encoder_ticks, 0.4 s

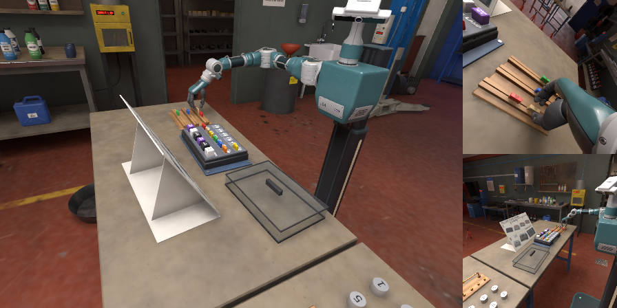R joints 81 90 -86 92 88 -48 3, 501 -505 50, -1 0 -100, 100 0 -1, 21, tips 15 28 124, 24 64 126, 6 64 126, -10 41 66, -22 39 59. Torso joints 637. Base. Camera 940 694 545, -41 -74 -53, -89 46 5
2974,3076,1064,3096,3049,1497,2078,21,15,28,124,24,64,126,6,64,126,-10,41,66,-22,39,59,637,0,0,2048

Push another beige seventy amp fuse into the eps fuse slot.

2956,3072,1052,3091,3053,1527,2070,7,15,34,124,24,55,126,6,55,126,-10,41,65,-22,40,59,637,0,0,2048
